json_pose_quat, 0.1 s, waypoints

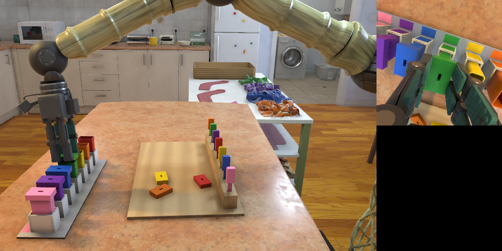R 851 -640 112, 2 20 -98, -66 -74 -16, 30. Base. Camera 1112 126 454, -62 -71 -34, -75 66 1
{"arm": {"position": [0.851, -0.640, 0.112], "rotation": [0.098, -0.931, 0.351, 0.024], "gripper": 0.030}, "base": [0.000, 0.000, 0.000]}

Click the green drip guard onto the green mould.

{"arm": {"position": [0.851, -0.635, 0.108], "rotation": [0.097, -0.931, 0.350, 0.023], "gripper": 0.000}}
